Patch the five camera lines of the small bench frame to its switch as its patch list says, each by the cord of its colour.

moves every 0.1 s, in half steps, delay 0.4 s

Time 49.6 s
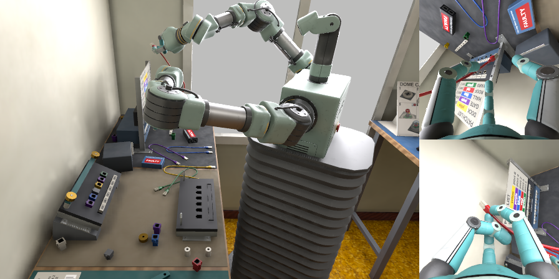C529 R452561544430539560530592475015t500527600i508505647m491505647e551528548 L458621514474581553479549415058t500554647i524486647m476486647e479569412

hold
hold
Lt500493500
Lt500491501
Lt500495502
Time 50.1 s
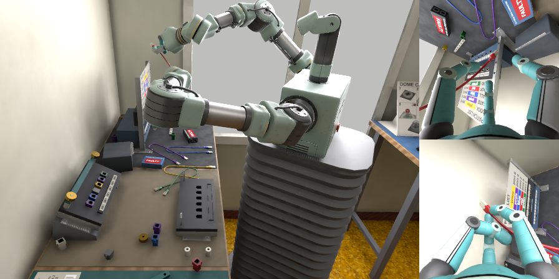C529 R452561544430539560530592475015t500528600i508505647m491505647e551528548 L459621514467578553470544416058t500554647i524486647m476486647e479569413

Lt500489500
Lt500485497
Lt500485497
Lt500486496
Lt500486495
Lt500487495
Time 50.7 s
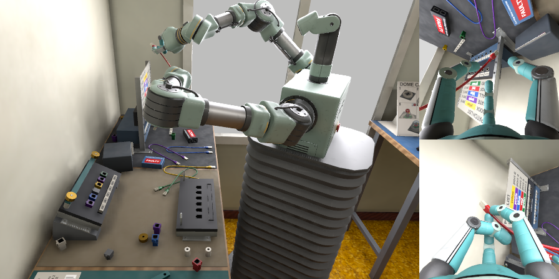C529 R452561544430539560530592475015t500527600i508505647m491505647e551528548 L459621515467578553470544416052t500545648i524486647m476486647e479568414

Lt500487494
Lt500489495
Lt500490496
Lt500492496
Lt500492497
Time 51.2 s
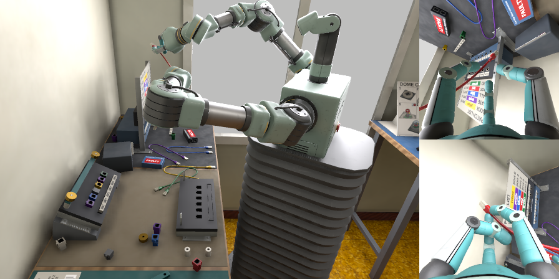C529 R452561544430539560530592475015t500528600i508505647m491505647e551528548 L459621515467578553470544416036t500521641i524486647m476486647e479568414

L502500500t500484491
L498510502t500485491
L492524504502502500500t500485490
L486538508t500486490
L482546512504502498500t500487490
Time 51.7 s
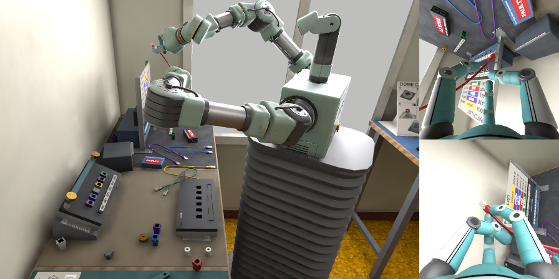C529 R452561544430539560530592475015t500527600i508505647m491505647e551528548 L459621515467578553470544416026t500506634i524486647m476486647e479568414

L482546514t500487483
L484540516t500490487
L488532518t500495491
L492524518t500498495
L496516514t500500496
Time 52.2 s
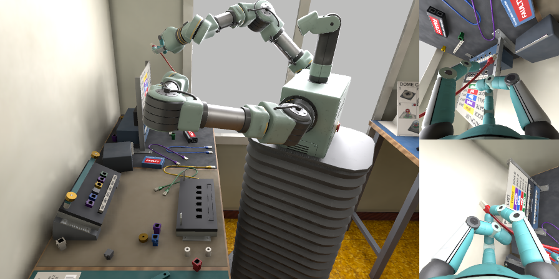C529 R452561544430539560530592475015t500528600i508505647m491505647e551528548 L456626515468578554469545416034t500482620i524486647m476486647e478572414

Lt500500496
Lt500500496
Lt500500496
hold
hold
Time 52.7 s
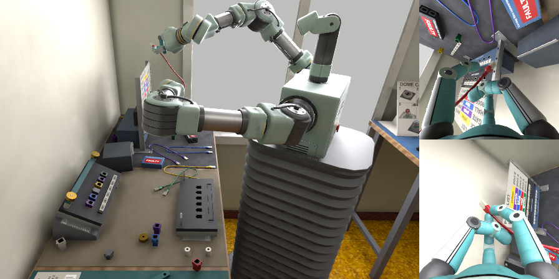C529 R452561544430539560530592475015t500527600i508505647m491505647e551528548 L454633519468578555469546417040t500473604i524486647m476486647e477577417

Li493504501m507504501
Lt500500501
Li493504501m507505501
Lt500499502i491505499m509506499
Lt500499502i490506498m510506498
Lt500499502i489506497m511506497
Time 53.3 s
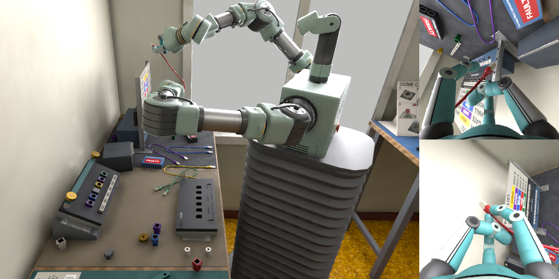C529 R452561544430539560530592475015t500528600i508505647m491505647e551528548 L453633519468578555469546417039t500473599i523487647m477486647e476577417

Lt500500501i491505497m509505497
Li491505496m509505496
Li488505495m513506494
Li486504494m515504493
Lt500500498i484502493m517502492
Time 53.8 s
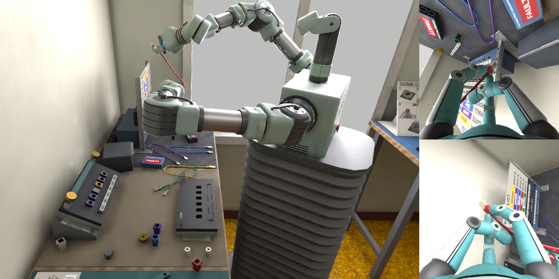C529 R452561544430539560530592475015t500528600i508505647m491505647e551528548 L453633519468578555469546417019t500471602i510494646m490494647e476577417

Li482500491m519500490
Li480499490m520498490
hold
R504498502
R504504512500498500500 L504498510492506500500
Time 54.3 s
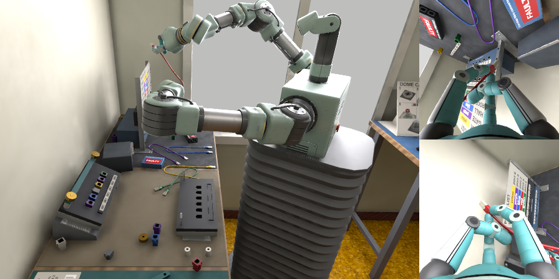C529 R452561544430539560530592475015t500528600i508505647m491505647e551528548 L453633519468578555469546417015t500472602i509498646m491499646e476577417

R505512522500494498500 L504498520484512502500
R505522540498492498500 L505500534472520503500
R505530554498488496500 L507502544464526505500
R506538570498486496500 L507502550460530505500
R506546580498482496500 L509502552458532507500
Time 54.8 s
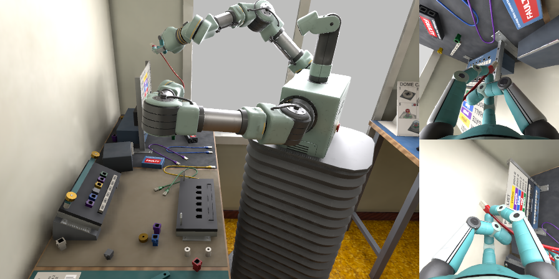C529 R452561544430539560530592476015t500528600i508505647m491505647e551528548 L453633519469578554469546417016t500472600i509496647m492496647e476577418

R506554588498480496500 L509502552458532509500
R506556590498480496500 L509504552458532511500
R506558594498480494500 L509504552458532511500
R506558594498480494500 L509506550458532513500
R506558596498478494500e528556599 L509506550460532515500
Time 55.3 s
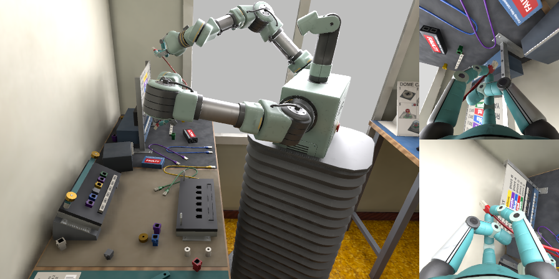C529 R452567554427541554534591477015t500528600i508505647m491505647e553530561 L454635526474587541454527415016t500472600i509496647m492496647e475571433

R506560594498478496500 L509508552460532517500
R506564592498476494500 L511508552462532519500
R508570586498474494500 L511510550462532521500
R508580572496472494500 L511510550463532523500
R509590558496468494500 L509512550465532525500
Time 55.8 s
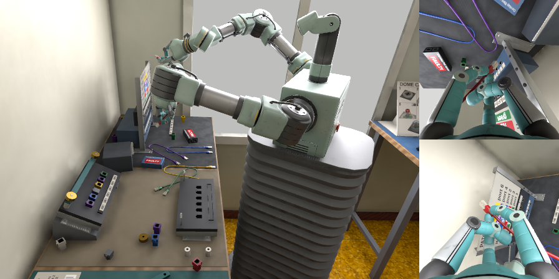C529 R452579571422544543540590481015t500528600i508505647m491505647e558539581 L455636535474594521436500423016t500472600i509495647m492496647e477567454

R509598546496466492500 L509512548465532527500
R511600542496464492500 L509512548467532527500
R509600540496464492500 L511512548469532529500
R509600538496464492500 L511514546469532531500e548524585
R509598536498466492500 L511516546471532531500e548526579
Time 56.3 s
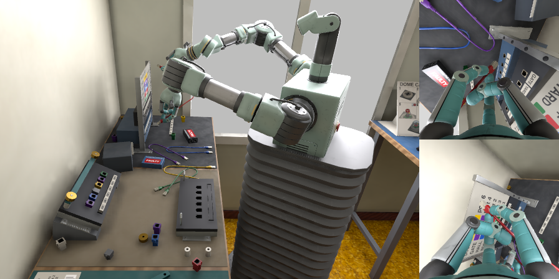C529 R452593587417548528547587486015t500528600i508505647m491505647e565551598 L456639545464593504423473442016t500472600i509495647m492496647e483567474

R509590534498468492500e498540512 L509516546473532533500
R507578530500472492500e494540508 L507516546475532533500
R505564524500476494500e494546508 L505522544475532535500
R504546516500482496500e496550510 L493536538479530531500e527570547
R504532510500486498500 L477552531483524526500e519588536
